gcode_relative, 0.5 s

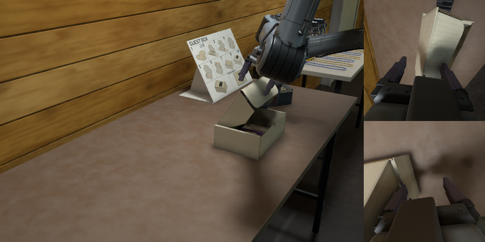R 267 -125 88, 4 17 -98, -1 -99 -17, 94. L 268 51 213, 35 -1 -94, -94 1 -35, 90. Base. Camera -182 1243 611, 48 -78 -39, -85 -53 1

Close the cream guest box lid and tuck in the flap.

T2 G91 G1 X-11.4 Y0.4 Z-59.0 A0.3 B11.9 C-0.2 S89.6
